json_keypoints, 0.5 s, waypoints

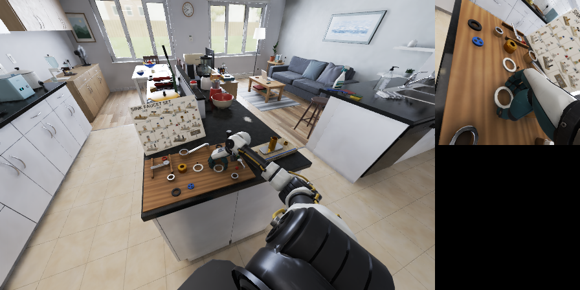R 462 -434 24, 1 0 -100, 82 57 1, 55, tips 15 10 124, 21 82 125, 4 77 125, -12 74 122, -28 90 109. Base. Head -42 38. Camera 57 -62 624, 58 -52 -63, -67 -74 0
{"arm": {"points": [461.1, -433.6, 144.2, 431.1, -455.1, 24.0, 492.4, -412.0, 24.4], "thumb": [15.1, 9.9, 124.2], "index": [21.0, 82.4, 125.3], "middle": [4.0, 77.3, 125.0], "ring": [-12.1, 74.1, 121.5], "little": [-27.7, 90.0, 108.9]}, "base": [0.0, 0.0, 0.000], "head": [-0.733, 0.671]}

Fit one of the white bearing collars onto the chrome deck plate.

{"arm": {"points": [460.9, -434.4, 160.1, 438.0, -450.6, 40.1, 484.1, -418.2, 40.2], "thumb": [15.1, 17.4, 124.2], "index": [21.0, 79.2, 125.4], "middle": [4.5, 74.6, 125.1], "ring": [-12.1, 74.7, 121.6], "little": [-27.6, 89.7, 109.0]}, "base": [0.0, 0.1, 0.000]}
